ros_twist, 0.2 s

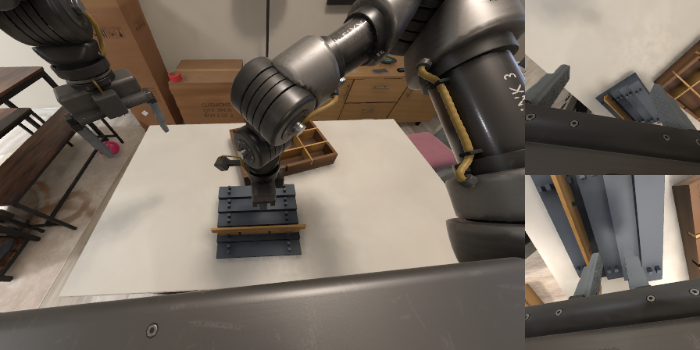R 344 -27 127, 1 0 -100, 100 -3 1, 30. L 440 240 276, 0 0 -100, 60 -80 0, 110. Base. Camera 124 -7 536, 59 -5 -80, -9 -100 0

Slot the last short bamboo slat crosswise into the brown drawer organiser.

right_twist: {linear: {x: -0.154, y: 0.043, z: -0.046}, angular: {x: 0.00, y: 0.02, z: -0.06}}
right_gripper: {position: 0.030}
left_twist: {linear: {x: 0.000, y: 0.000, z: 0.000}, angular: {x: 0.00, y: 0.00, z: 0.00}}
left_gripper: {position: 0.110}
cmd_vel: {linear: {x: 0.000, y: 0.000}, angular: {z: 0.00}}
